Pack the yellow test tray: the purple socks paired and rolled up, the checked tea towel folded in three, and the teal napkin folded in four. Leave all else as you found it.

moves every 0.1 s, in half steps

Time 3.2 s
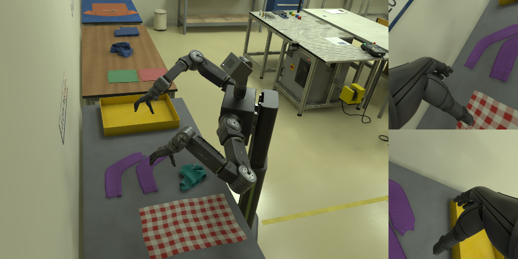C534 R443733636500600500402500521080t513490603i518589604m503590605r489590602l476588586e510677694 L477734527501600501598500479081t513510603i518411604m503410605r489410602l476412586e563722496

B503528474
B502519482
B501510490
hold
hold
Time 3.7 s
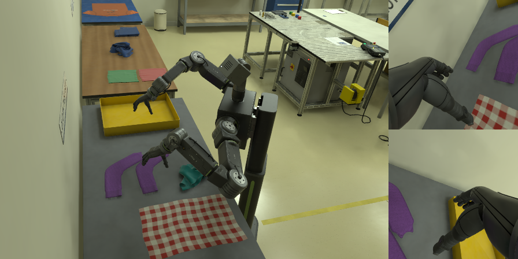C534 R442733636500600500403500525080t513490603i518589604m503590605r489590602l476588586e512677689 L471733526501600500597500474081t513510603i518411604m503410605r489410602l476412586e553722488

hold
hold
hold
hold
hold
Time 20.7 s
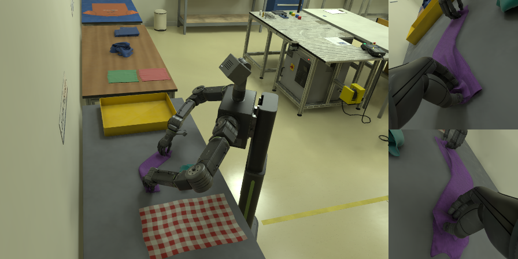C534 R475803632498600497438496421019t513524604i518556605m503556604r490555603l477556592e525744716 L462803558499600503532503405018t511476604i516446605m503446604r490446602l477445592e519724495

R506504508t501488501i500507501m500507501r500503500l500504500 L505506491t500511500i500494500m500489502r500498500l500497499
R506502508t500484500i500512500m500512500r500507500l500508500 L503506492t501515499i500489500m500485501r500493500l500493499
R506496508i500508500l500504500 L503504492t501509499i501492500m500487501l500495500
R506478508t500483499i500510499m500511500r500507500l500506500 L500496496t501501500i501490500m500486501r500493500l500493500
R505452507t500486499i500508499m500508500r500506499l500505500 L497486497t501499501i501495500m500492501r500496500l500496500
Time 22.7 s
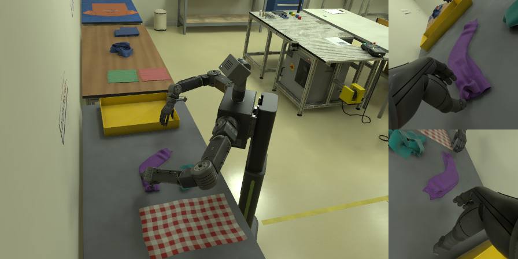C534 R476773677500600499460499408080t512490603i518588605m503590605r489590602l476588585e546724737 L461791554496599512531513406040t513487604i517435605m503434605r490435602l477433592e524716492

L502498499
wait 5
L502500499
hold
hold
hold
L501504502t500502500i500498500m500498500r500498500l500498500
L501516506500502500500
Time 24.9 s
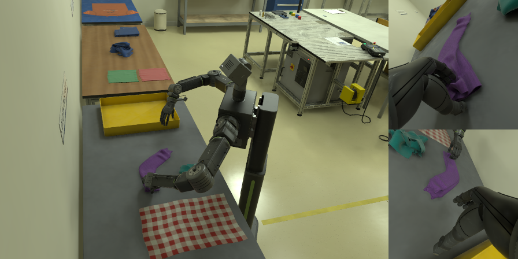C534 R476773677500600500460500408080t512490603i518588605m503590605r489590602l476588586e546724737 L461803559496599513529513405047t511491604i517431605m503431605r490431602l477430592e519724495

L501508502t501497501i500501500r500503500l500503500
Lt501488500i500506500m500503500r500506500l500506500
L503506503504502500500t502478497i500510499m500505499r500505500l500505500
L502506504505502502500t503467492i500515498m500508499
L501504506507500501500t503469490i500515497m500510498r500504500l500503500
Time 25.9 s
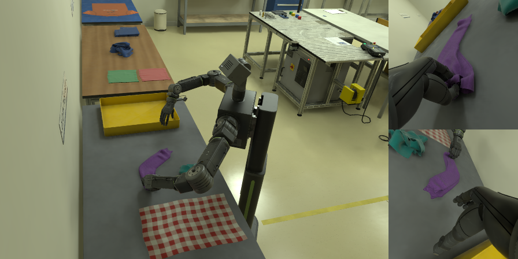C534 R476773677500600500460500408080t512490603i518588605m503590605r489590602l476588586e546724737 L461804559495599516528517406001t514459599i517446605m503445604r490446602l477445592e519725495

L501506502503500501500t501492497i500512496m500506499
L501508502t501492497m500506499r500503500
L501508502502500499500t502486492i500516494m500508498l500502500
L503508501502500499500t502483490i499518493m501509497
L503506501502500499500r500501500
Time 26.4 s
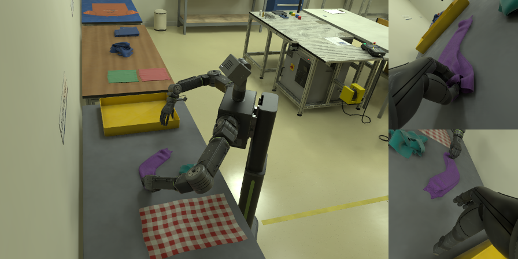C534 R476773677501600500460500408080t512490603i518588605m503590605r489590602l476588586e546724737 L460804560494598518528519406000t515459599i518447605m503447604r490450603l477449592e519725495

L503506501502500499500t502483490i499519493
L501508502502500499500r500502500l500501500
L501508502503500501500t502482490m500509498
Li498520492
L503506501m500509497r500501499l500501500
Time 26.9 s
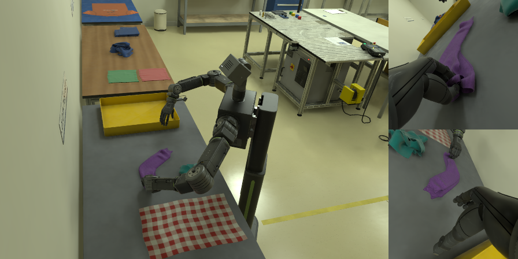C534 R476773677500600500460500408080t512490603i518588605m503590605r489590602l476588586e546724737 L460804560493598520528521406000t515459599i519447605m504448604r490452603l477450592e519726495

Lt502481489m500509497r500502499l500502500
Li499521492
Lr500501500
Lm501509497
Lt503480488i500521491r500501500
Lm501509497
hold
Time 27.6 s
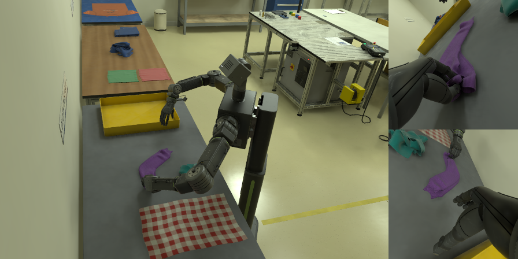C534 R476773677501600500460500408080t512490603i518588605m503590605r489590602l476588586e546724737 L460804560493598520528522406000t517459600i522448606m504449604r489453602l476452592e519726495

Lm500510497
Lr500501500
Ll500501500
hold
L504508498499500498500t500479488
hold
L502500506489500496500
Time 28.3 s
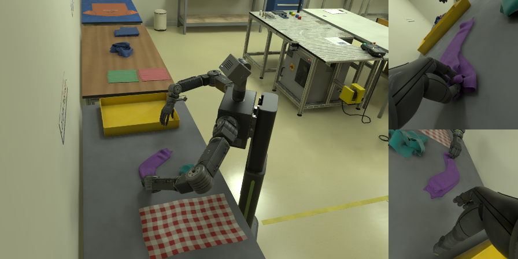C534 R476773677501600500460500408080t512490603i518588605m503590605r489590602l476588586e546724737 L460804560493598521528522406000t517459600i522447606m504450604r489454602l476453592e519726495

L499486513476500491500i494521491m500510496r500501500
L497472529455502482500t500479487
L490458542434500478500l500501500
L482456554415498475500t500478487i490518493r500501500
L474466561403496476500m501508497l500502500
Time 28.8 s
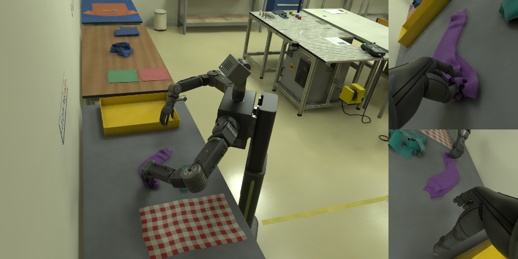C534 R476773677501600500460500408080t512490603i518588605m503590605r489590602l476588586e546724737 L460799566506599491526490404000t516458600i526451605m503453604r489455602l476454592e512727499

L471484569400496475500r500501500e355538628
L471508575403498476500t502478486i490519492m501509497r500502500e343514661
L477522569416500482500t501480488i491517492m500508496r500501500e358484666
L482528554434500487500t499493496i492510496m500503498r500497500l500497500e392470644
L490522533456500493500t498509502i492501499m500496500r500493500l500493500e427466610
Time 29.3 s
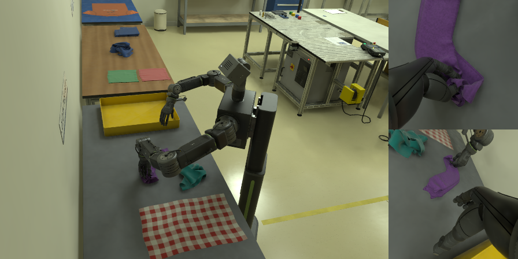C534 R476774677501600500460500408080t512490603i518588605m503590605r489590602l476588586e546724737 L456801577521574437520433428000t515459601i525451606m503453604r489457602l476455592e485730526

L495514518474500496500t498517504i494495500m501492501r500489500l500490500e458476570
L498504510t498516504i497498500m501493502r500493500l500494500e479482537
L498496512t498518502i497490500m501485502r500490500l500492500e485484526
L496480515507502501500t499507500i497492500m500486503r500494501l500496500e493474505
L495458518522502506500t500507500i497487500m500480503r500488501l501492500e504460479
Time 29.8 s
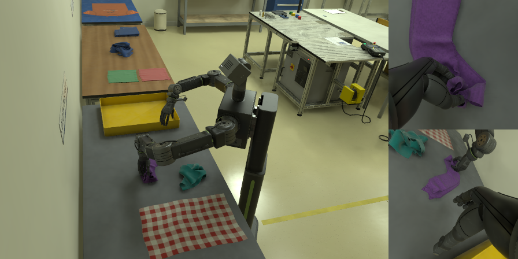C534 R476773677501600500460500408080t512490603i518588605m503590605r489590602l476588586e546724737 L454800580522567429520426436020t512480605i517446605m504449603r490444602l476443592e479725535

L499442507544502511500t501499500i499493500m500486503r500494501l501497500e526448434
L507434486568504516500t500504500i500490500m500485501r500494500l500493500e561458384
L516440462587508519500t500509500i500487499m500484499r500492500l500491500e597472351
L522456445597516519500t500510500i501492500m500494499e626496343
Re498494501 L524472435601522517500i502498500m500501499l500495500
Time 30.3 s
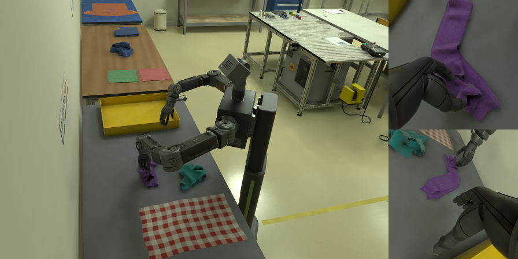C534 R476773677501600499460500408080t512490603i518588605m503590605r489590602l476588586e547724737 L455790579511593464521462410049t512488605i516428605m504425605r490432603l477431592e492718514

L522488430600528516500m500505500l500497500
L516496432590526516500
L510500441574520516500
L504500459553512512500
L500498476
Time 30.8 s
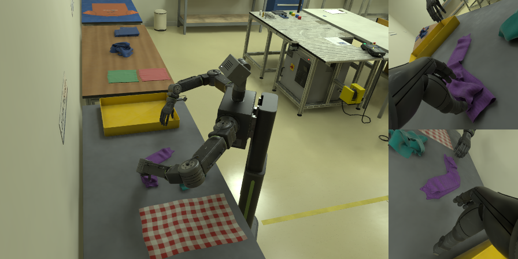C534 R476773677501600500460500408080t512490603i518588605m503590605r489590602l476588586e546723737 L458790569501598520506519402049t512491605i518430605m504430605r490430603l477428592e511721498

L502498488515502504500
hold
hold
hold
hold
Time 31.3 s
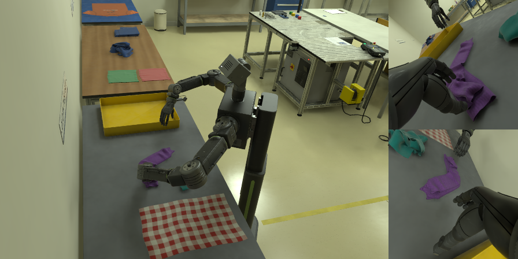C534 R476773677501600500460500408080t512490603i518588605m503590605r489590602l476588586e546723737 L458789568499597526505526404049t512491605i518430605m504430605r490430603l477428592e513721498

L501500502t500503500i500498501m500498500r500497500l500498500
L503508503497496499500
L504516505496490500500i500498500m500497500r500497500l500497500
L507524506491482499500t500503500i500497500m500496500r500496500
L509530505487476499500t500504500i500496500l500497499
L509534507487472499500t500505500i500495500m500496500r500495500l500496499
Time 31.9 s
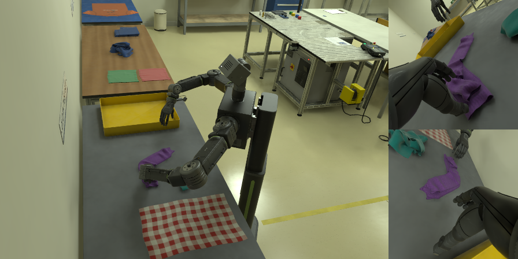C534 R476773677501600500460500408080t512490603i518588605m503590605r489590602l476588586e546723737 L459793568498598522513522403058t512495605i518425606m504425605r489425603l477425592e513722497

L509538507487472499500
L507542506489476500500
L507546506491482499500
L504544505494488501500
L503540503
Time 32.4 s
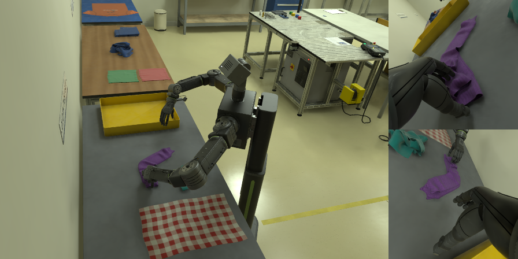C534 R476773677501600500460500408080t512490603i518588605m503590605r489590602l476588586e546723737 L460802569496599514528514405064t512499605i518422606m504423605r489422603l477421590e512723498

L503530501
L504524500
L502518499
L501512497
L503508497t501499500
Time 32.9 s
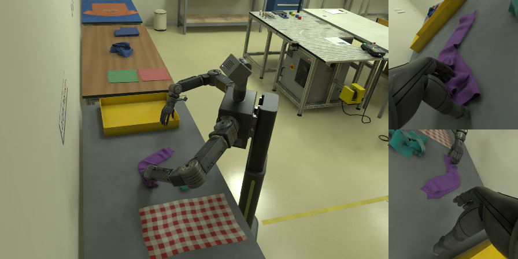C534 R476774678500600499460500408080t512490603i518588605m503590605r489590602l476588586e546723737 L459803569496599511529511405064t512500604i518422606m504423605r489422603l477421590e511723499

Lt501499500
hold
L504506500
hold
hold
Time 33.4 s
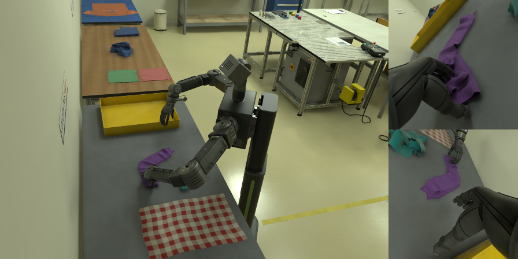C534 R476773677500600500460500408080t512490603i518588605m503590605r489590602l476588586e546723737 L459803569496599511529512405063t513498604i518422606m504423605r489422603l477421590e512723498

hold
L503508503497500499500t500501501
L503510503492500497500
L503508503492500497500
L504506500495500498500t500501500
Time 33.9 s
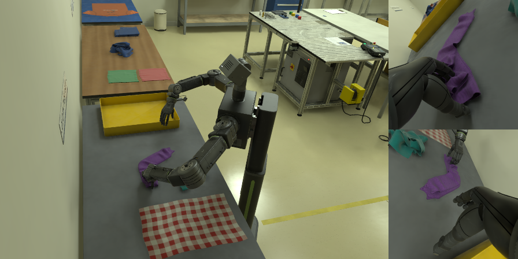C534 R476773677501600500460500408080t512490603i518588605m503590605r489590602l476588586e546723737 L459803569497600508529508405064t513499605i518422606m504423605r489422603l477421590e510723499

L504504498
hold
Lr500500499
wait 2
Lt501502499m500499500
L503506501500500500500
L503508501495500498500
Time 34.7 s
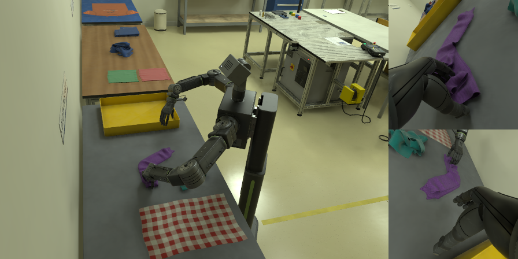C534 R476773677501600500460500408080t512490603i518588605m503590605r489590602l476588586e546723737 L459803569498600507529507405064t512498604i518422606m504422605r489422602l477421590e510723499

Lt501502500
L504506500495502498500t501502500m499500500r500500501
L503506501t500498500r500504501l500503501
L503506503500500500500t500488500i500504500m500503500r500506500l500505502
L502506504t501478499i500509500m500505500r500505500
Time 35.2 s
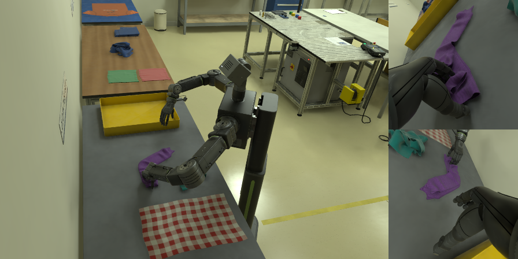C534 R476773677501600500460500408080t512490603i518588605m503590605r489590602l476588586e546723737 L459804570498600505529505404061t513496604i518423605m503423605r489424602l477424591e510723500

L502506504t502468495i500517500m501510500r500505500l500504501
L502506504t502472494i500518499m500511500r500506500l500505500
L502506504499502498500t499512501i500503500m500504501r500503500l500502500
L502508504t498520504i500501500m500502501r500504500l500502499
L502508504i500498500
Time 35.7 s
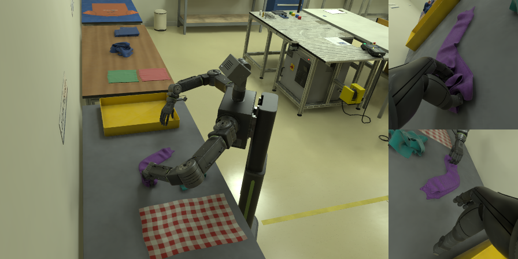C534 R476773677501600500460500408080t512490603i518588605m503590605r489590602l476588586e546723737 L459804571498600506529506405036t513482604i517435605m503433605r489431602l477429592e509723500

L500508504500500500500t500504500i500501500m500504500r500506500l500503500
L500508504t500502500r500506500l500503500
L500506504502500499500t500498500i500503500m500504500l500505500
L500506504t500490499i500503500m500501500r500505500l500506500
L500506504503500501500t501480496i500507499m500503499l500505500
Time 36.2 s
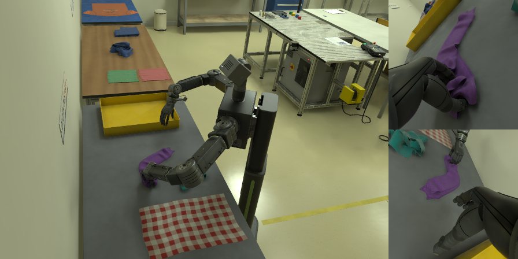C534 R476773677501600500460500408080t512490603i518588605m503590605r489590602l476588586e546723737 L459803572498600506529507405035t513485604i517438605m503438605r489438602l477436592e508724500

L501506506503500501500t503469490i500513497m500506498r500503500l500504500
L501506506503500501500t502476491i500514497m500507499r500504500l500504500
L502504504503500501500t502480491i500515496m500508499r500505500l500505500
L502504504504500500500t498518507i500494502m500498502r500501500l500502500
L502504504504500500500m500501502r500503500l500503500
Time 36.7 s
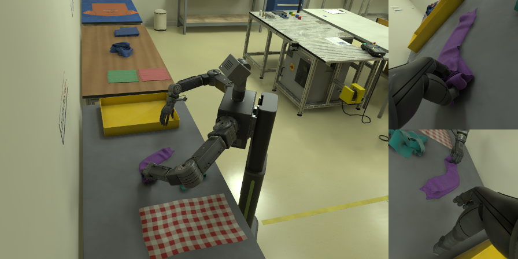C534 R476773677501600500460500408080t512490603i518588605m503590605r489590602l476588586e546723737 L458804573497600509529510405003t514462599i518447604m503445604r489443602l477442592e508724501

L500504504504502500500m500502502r500505500l500505500
L501504506504502500500m500503501
L500506504m500504501r500505500l500505500
L501506506503500501500m500504500r500504500
Lt500491498i500503499m500501499r500501500l501500500
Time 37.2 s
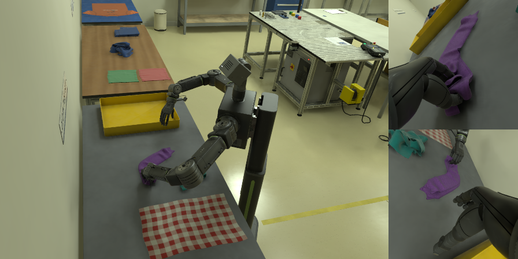C534 R476773677501600500460500408080t512490603i518588605m503590605r489590602l476588586e546723737 L458803574497599512529512405019t513477604i518442605m503449605r489449602l476449592e508725501

L501508506t502478493i500510498m500503498l500499500
L501506506t504467485i500516495m500506497l500499500
Lt504473485i499516495m501507497r500501500
Lt503479488i499514495m501507497l500502500
Lt499502502i500501501m500500501
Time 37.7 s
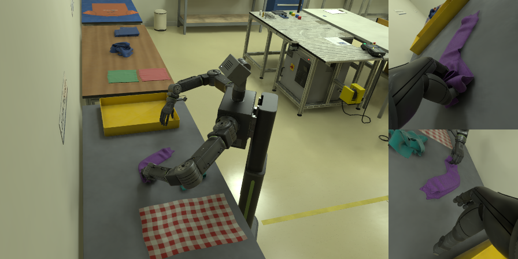C534 R476773677501600500460500408080t512490603i518588605m503590605r489590602l476588586e546723737 L458804575496599512529513405000t514461600i517448604m504451604r489451602l477448592e508725501

Lt501490496i500508498m500504499
Lt503478487i500516494m500509497r500502500l500502500
Lt503477486
hold
Lm501509496
L503502501497502499500t502477486i498516494r500502500l500501500
L499488509489504496500
L497470519477506492500
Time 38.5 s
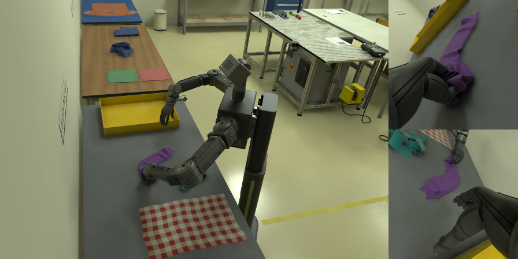C534 R476773677501600500460500408080t512490603i518588605m503590605r489590602l476588586e546723737 L458803576497599511528512405000t514460601i517447605m503451604r489453602l477452592e507725501

L491450539457510486500t503477486i500518493m500510496
L486436558436510482500r500501500l500501500
L479444577414506478500m501510496e370464623
L473464588401502477500e352462672
L471496595400500480500r500501500l500501500
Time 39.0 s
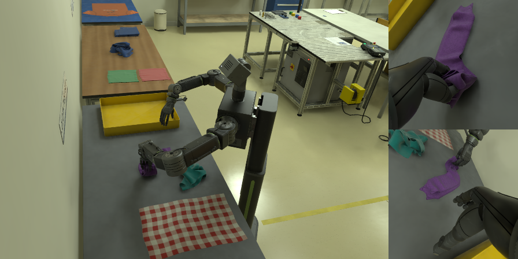C534 R476773677501600500460500408080t512490603i518588605m503590605r489590602l476588586e546722737 L456795586510595470521468408000t516459600i520447605m503453605r489454602l477453592e489720517

L477520593408500483500e386488725
L486534578427500488500t500485492i497515495m500506497r500499500l500499500e423494705
L491536560449502492500t498502500i498507498m500500499r500495500l500495500e454498666
L496528537470502496500t497515504i498500500m500493500r500492500l501493500e478498610
L499516518484502498500t497515504i499501500m500495500r500494500l500494500e489498566
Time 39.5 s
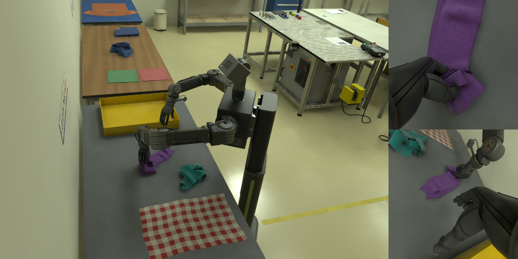C534 R476774677501600500460500408080t512490603i518588605m503590605r489590602l476588586e546723737 L452800599518568429515427433001t515463601i518448605m503451605r489450602l477449592e473718553

L498498512t497520503i499495500m500490500r500492500l500493500e495492535
L497486514501500502500t499508501i500498500m500496501r500497500l500497500
L497466519515500504500t500507500i500494500m500490501r500493500l500493500
L496448517531500506500t500501500i500497500m500494501r500497500l500497500
L503436497558502512500t500506500i500493500m500492500r500493500l500492500
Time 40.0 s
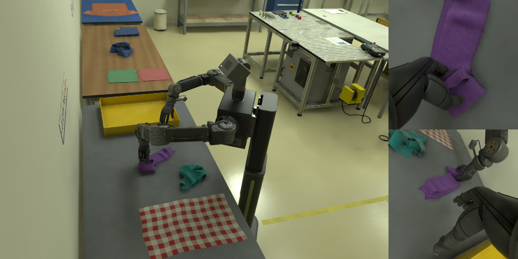C534 R476774677501600499460500408080t512490603i518588605m503590605r489590602l476588586e546722737 L451796602517571432516430431026t513480604i517442605m503439605r489441602l477440592e473715555

L508434473579504516500t500511500i500489500m500491500r500489500l500489500
L516446445596512515500t500513500i500487500m500489500r500488500l501488500e577506299
L519462429604520514500t500510500r500490500e605532298
L522480419605526511500r500495500e621548320
L518494416602528510500l500498500
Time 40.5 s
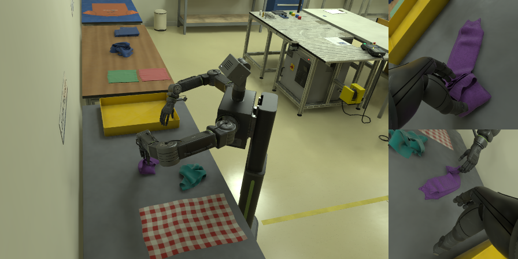C534 R476773677501600500460500408080t512490603i518588605m503590605r489590602l476588586e546722737 L454788595506599485511484402053t512493605i517428605m503427605r489427602l478427592e488716519

L513500425585522511500l499498500
L506502439568516510500
L503500462543508508500
hold
hold
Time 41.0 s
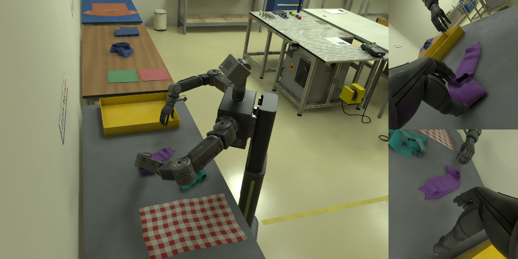C534 R476773677501600500460500408080t512490603i518588605m503590605r489590602l476588586e546723737 L455788586501596528500528404054t512494605i517428605m503427605r489427602l477425592e502724505

L501500497
hold
hold
hold
hold
L502504504498504501500t500499500i500501500r500503500l500504500
